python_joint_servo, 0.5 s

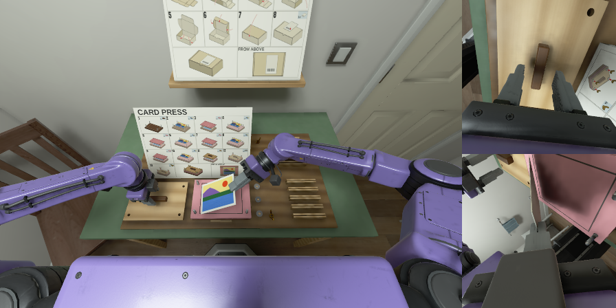R joints 71 48 84 109 -31 -62 38, 347 -9 142, -43 74 -52, 1 -57 -82, 0. L joints 91 82 64 135 -84 -86 -10, 337 287 82, 0 0 -100, 100 1 0, 44. Torso joints 821. Base. Head 0 57. Camera 120 0 703, 54 0 -84, 0 -100 0
right.servo_j([1.243, 0.835, 1.458, 1.909, -0.533, -1.082, 0.656])
right.gripper.move(0.000)
left.servo_j([1.580, 1.437, 1.110, 2.350, -1.463, -1.492, -0.167])
left.gripper.move(0.044)
torso.move(0.821)
base.move(0.000, 0.000, 0.000)
head.move(0.001, 1.000)

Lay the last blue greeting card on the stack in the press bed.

right.servo_j([1.240, 0.856, 1.448, 1.937, -0.585, -1.015, 0.657])
